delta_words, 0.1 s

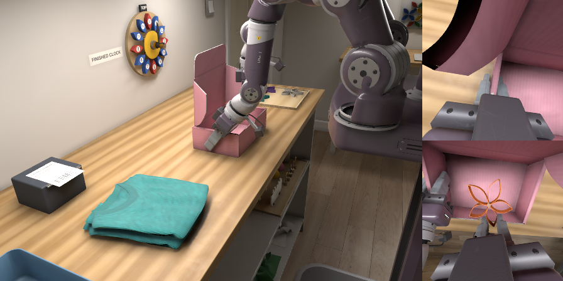R 114 376 1037, 0 100 1, 18 -1 98, 21. L -14 462 938, -54 82 22, 44 6 89, 15. Base. Camera 492, -1 43 90, 100 3 0

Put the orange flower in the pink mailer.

R left 12 down 2 near 6 tipleft 1 close 1 L left 1 down 4 tipleft 1 close 3 B500500500
